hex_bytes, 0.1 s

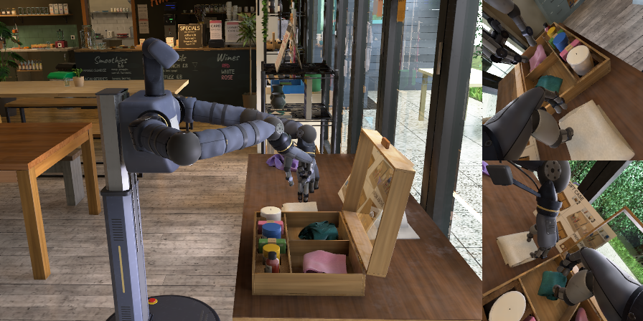R 176 538 1494, 0 100 0, 89 -1 45, 26, tips 15 26 124, 24 67 126, 6 67 125, -10 40 66, -22 39 60. L 212 641 1624, 2 98 18, 7 -18 98, 38, tips 15 -20 124, 24 -73 125, 6 -73 125, -10 -40 66, -22 -39 60. Base. Camera 743, 0 30 95, 100 2 0

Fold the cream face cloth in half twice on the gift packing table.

800800800800800800BA68008008008008008008008008008008008008008008007F77E584185E7FD8018D3800800800800800800800800800800800800800800800800800800
